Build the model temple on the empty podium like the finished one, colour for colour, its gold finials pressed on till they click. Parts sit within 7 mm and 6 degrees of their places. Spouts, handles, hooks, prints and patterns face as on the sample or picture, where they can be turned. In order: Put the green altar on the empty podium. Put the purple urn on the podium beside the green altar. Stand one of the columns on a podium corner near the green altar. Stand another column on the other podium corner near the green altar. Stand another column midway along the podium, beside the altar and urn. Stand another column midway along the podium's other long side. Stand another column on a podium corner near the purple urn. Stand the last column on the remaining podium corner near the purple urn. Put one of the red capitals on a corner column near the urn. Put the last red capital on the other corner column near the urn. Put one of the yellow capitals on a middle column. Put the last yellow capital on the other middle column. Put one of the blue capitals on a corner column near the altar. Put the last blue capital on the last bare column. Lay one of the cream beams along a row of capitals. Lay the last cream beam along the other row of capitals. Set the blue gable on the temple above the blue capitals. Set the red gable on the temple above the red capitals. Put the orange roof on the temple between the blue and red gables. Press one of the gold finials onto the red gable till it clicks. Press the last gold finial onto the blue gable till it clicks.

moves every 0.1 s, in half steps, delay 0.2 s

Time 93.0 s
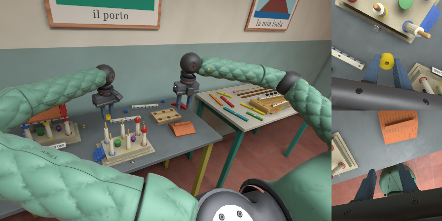C532 R533613441500600500592500538042e658574452 L445631433500600500426500432025e404568314

L568452465e505480507
L553480474
L534504484
L515512492
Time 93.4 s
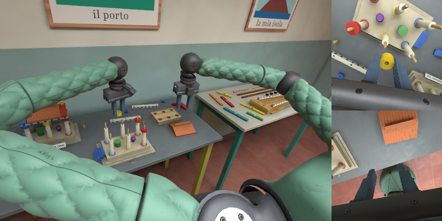C532 R533613441500600500592500538042e657575452 L460620426500600500426500432025e404564313

hold
hold
hold
L504504498
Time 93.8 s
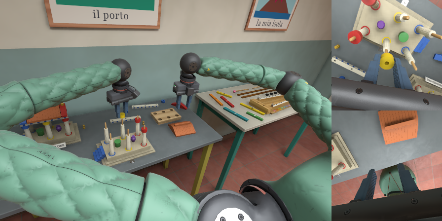C532 R532614441500600500592500538042e657575452 L462622425500600500426500432025e404564313

L504512498
L504514498
L503510500
L503514500
L501520498
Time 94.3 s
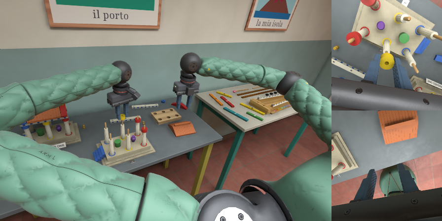C532 R533613441500600500592500538042e657575452 L463624425500600500426500432025e404565313

L503526497
L503530497
L501524498
L501514498
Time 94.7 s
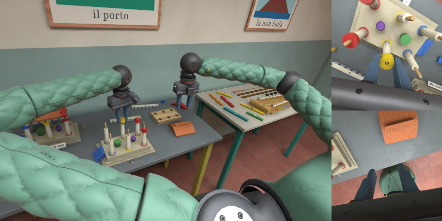C532 R533613441500600500592500538042e657575452 L463629425500600500426500432025e404567313

hold
hold
L503496500
hold
